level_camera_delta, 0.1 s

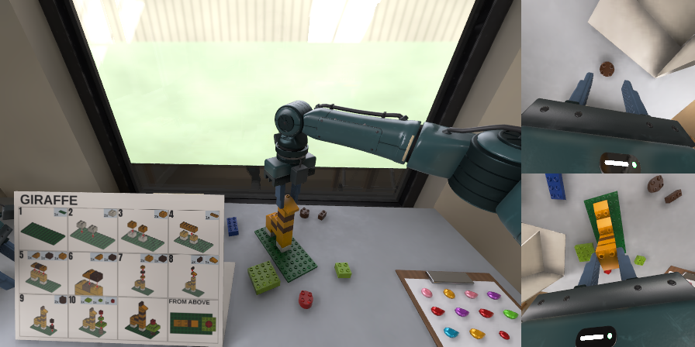R 67 332 419, 0 100 1, 89 -1 46, 30. L -554 439 295, 19 98 8, 37 0 -93, 51. Base. Camera 1254, 0 52 86, 100 0 0

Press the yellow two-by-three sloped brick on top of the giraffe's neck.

R500495500500500500471 L500500500 B500500500
